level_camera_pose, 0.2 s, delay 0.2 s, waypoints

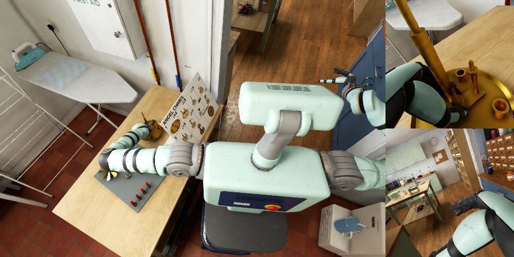R 535 570 618, -52 37 77, 82 -3 57, 81, tips 13 -10 103, 18 89 104, 3 90 105. L -341 981 656, 32 90 29, 78 -8 -62, 16, tips 16 -23 105, 21 -51 106, 5 -52 105. Base. Camera 1871, -5 83 55, 100 6 0
R634643404448537577582497557081t500500500i500500500m500500500 L415745414532590529578492438016t500500500i500500500m500500500 B500500500

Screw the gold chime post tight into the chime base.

R634642404448537577582497557081 L415745414532590529579492439022t500502500i500496500m500496500
